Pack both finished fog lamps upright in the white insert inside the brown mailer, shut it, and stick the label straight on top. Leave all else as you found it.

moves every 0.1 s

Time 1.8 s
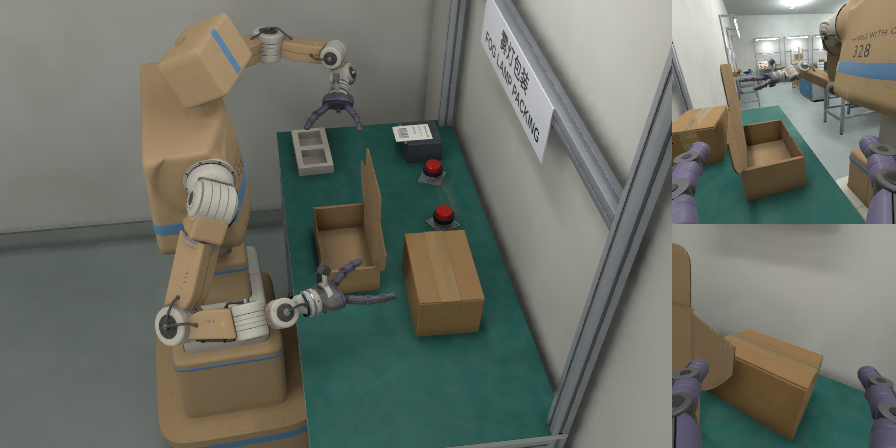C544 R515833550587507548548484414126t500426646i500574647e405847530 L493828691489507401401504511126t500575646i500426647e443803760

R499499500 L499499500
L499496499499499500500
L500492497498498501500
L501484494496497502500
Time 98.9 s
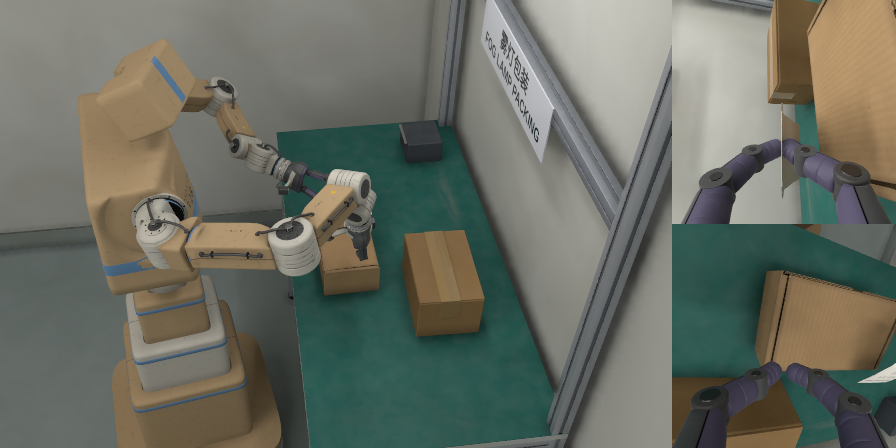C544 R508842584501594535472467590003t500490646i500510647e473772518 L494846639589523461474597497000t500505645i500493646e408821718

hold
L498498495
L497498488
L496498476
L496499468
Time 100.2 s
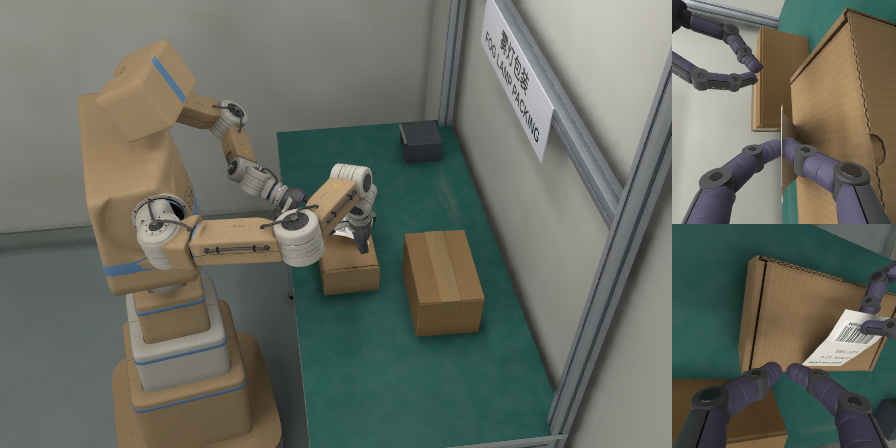C544 R509845592501594534472467590003t500490646i500510647e475774528 L492851617587530461466594496000t500505645i500493646e416829701

R500513540 L494513500498500514500
R500512538500500499500 L494510500499500512500
R499512534 L495507500499500509500
R498512529 L497504500499500506500
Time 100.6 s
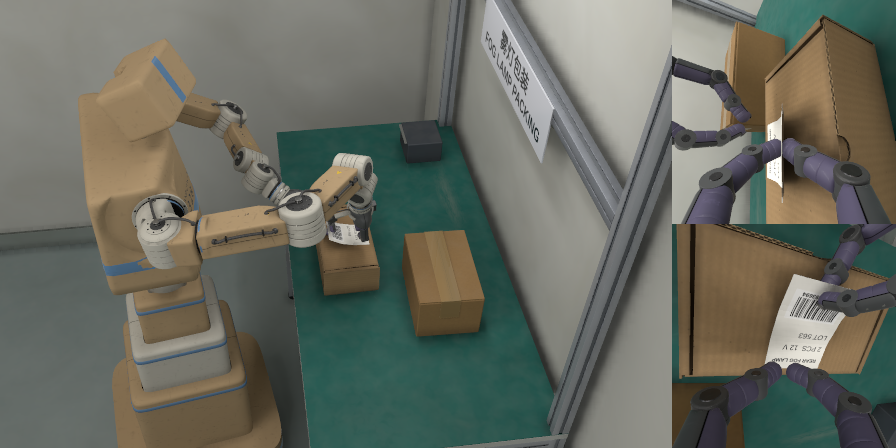C544 R510852611501594534471468590003t500490646i500510647e476777544 L490857617580545461449585493000t500505645i500493646e416829702

R496513521
R496513515 L499499500
R497511508
R498510503
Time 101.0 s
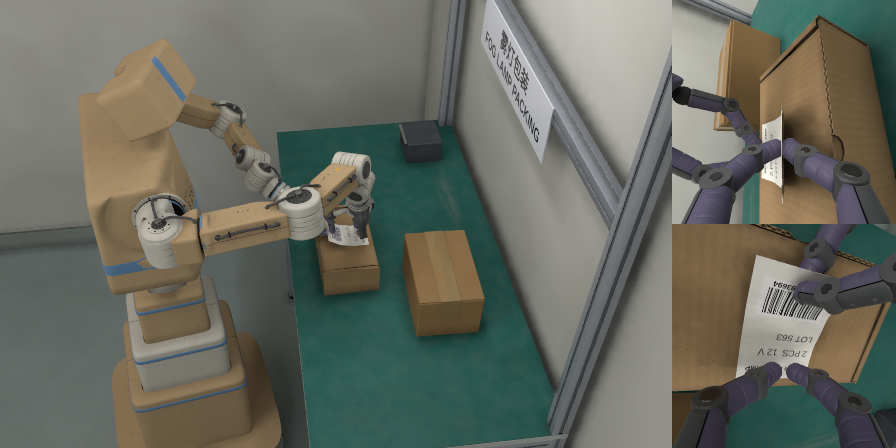C544 R509857618501594534471468590003t500490646i500510647e475781551 L490858617579547460446584492000t500505645i500493646e416829701

R499507500
R499504499
R498502499
hold
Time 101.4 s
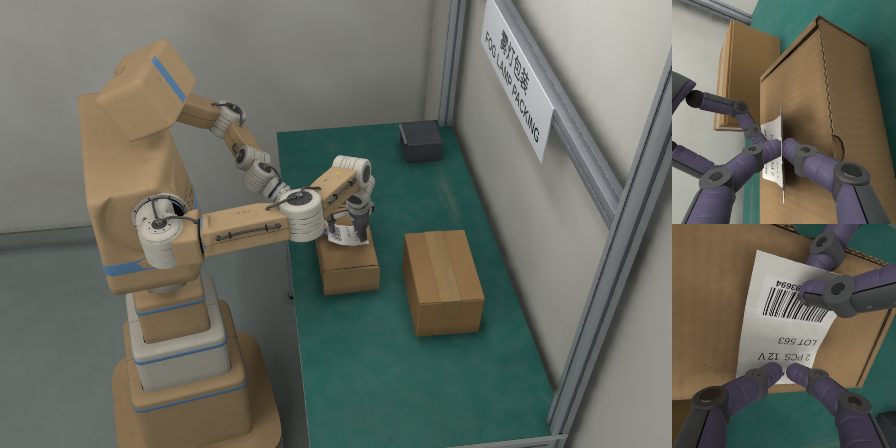C544 R509860618502594534471468590003t500491646i500510647e475783551 L490858617579547460446584493000t500505645i500493646e416829701

hold
hold
R498502500
R498503500t500498501
